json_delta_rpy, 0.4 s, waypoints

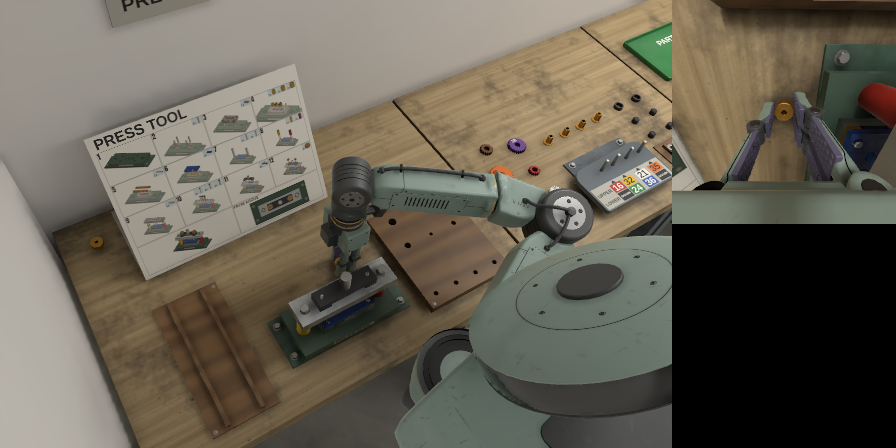R 573 -95 885, 0 0 -100, -99 16 0, 23. Base. Camera 135 382 1931, 40 -41 -82, -65 -76 6

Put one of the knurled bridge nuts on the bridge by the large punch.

{"arm": {"position": {"x": -32.0, "y": 8.3, "z": 108.4}, "rotation": {"roll": 0.1, "pitch": 0.1, "yaw": 13.6}, "grip": 0.00}, "base": {"forward": -0.2, "left": 0.0, "turn_left": 0.0}}
